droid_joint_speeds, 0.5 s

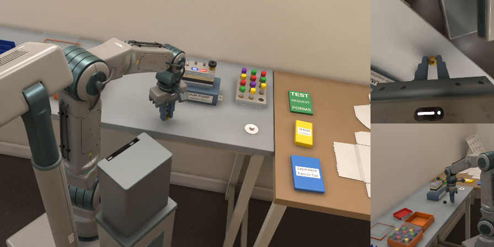R joints 64 -2 -21 120 -1 62 109, 89 -350 32, -1 1 -100, 22 97 0, 17. Torso joints 306. Base. Camera -530 353 931, 43 -56 -70, -73 -67 9

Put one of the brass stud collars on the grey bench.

[0.00, 0.03, -0.01, 0.06, 0.01, -0.09, 0.01, 0.91, 0.000, 0.000, 0.000, 0.000]
